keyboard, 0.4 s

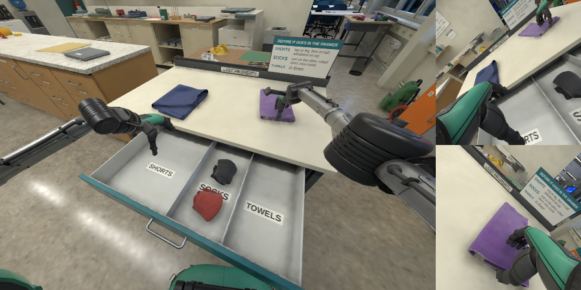R 289 420 614, 3 99 13, 20 -14 97, 60, tips 15 9 124, 20 84 126, 4 85 125, -12 85 121, -27 83 111. L -201 363 372, 4 99 10, -34 11 -93, 96, tips 15 11 123, 21 -105 125, 4 -104 125, -12 -105 122, -28 -100 105. Base. Head 6 36. Camera 1234, -1 73 69, 100 2 0

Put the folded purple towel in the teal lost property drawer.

R> f2 s1
